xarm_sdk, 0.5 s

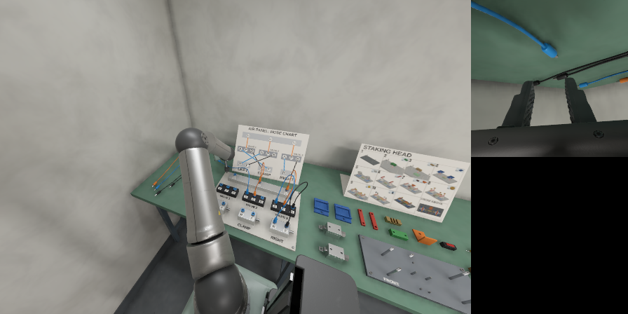R 389 -643 71, 54 -54 -64, 71 71 0, 34. Base. Head -67 39. Camera -33 72 729, 31 -71 -63, -92 -40 0
arm.set_servo_cartesian([389.5, -642.5, 71.0, 179.8, 50.0, 134.8])
arm.set_gripper_position(266)
base.move(0.0, 0.0, 0.0)
head.move(-66.5, 39.0)

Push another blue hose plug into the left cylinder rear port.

arm.set_servo_cartesian([402.3, -656.8, 33.6, 179.8, 50.0, 134.7])
arm.set_gripper_position(196)
